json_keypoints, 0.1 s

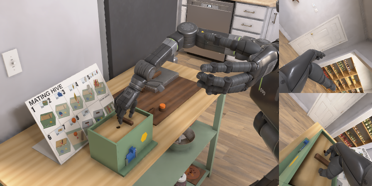R 601 -138 156, 16 -6 -99, 70 71 7, 32, tips 15 12 124, 15 75 125, 6 43 73, -10 41 63, -22 40 57. L 467 351 668, 93 -32 16, -34 -92 16, 96, tips 15 12 123, 21 -106 124, 4 -106 125, -13 -107 122, -28 -104 102. Camera 655 825 889, -10 -84 -53, -99 12 0
{"right": {"points": [582.6, -130.8, 274.7, 583.0, -156.8, 154.7, 619.5, -120.1, 158.1], "thumb": [14.9, 12.5, 123.5], "index": [15.2, 75.4, 125.3], "middle": [6.3, 43.4, 72.8], "ring": [-9.6, 41.3, 62.7], "little": [-21.7, 39.6, 57.4]}, "left": {"points": [355.3, 389.0, 649.4, 447.5, 296.9, 677.4, 487.4, 404.2, 658.5], "thumb": [15.0, 12.0, 123.1], "index": [21.1, -105.6, 124.2], "middle": [3.9, -106.2, 125.3], "ring": [-12.6, -106.9, 121.5], "little": [-28.1, -104.4, 102.2]}}

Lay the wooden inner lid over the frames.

{"right": {"points": [582.1, -132.0, 281.7, 581.1, -159.4, 161.5, 620.6, -119.7, 165.3], "thumb": [15.8, 9.0, 123.7], "index": [14.5, 75.6, 125.1], "middle": [6.1, 43.2, 74.3], "ring": [-9.6, 40.9, 64.1], "little": [-21.4, 39.4, 58.7]}, "left": {"points": [355.4, 388.6, 649.4, 447.6, 296.6, 677.5, 487.5, 403.9, 658.6]}}
